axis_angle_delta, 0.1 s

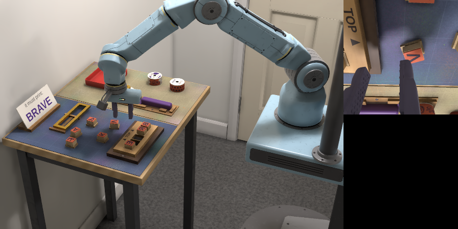R 588 296 66, 1 0 -100, 97 24 0, 38. Base. Camera -117 1535 991, 32 -77 -55, -92 -39 0

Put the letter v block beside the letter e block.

position: 2.8 -0.5 -1.1; rotation: 0.09 -0.03 1.00 5.5
base: 0.0 0.0 0.0
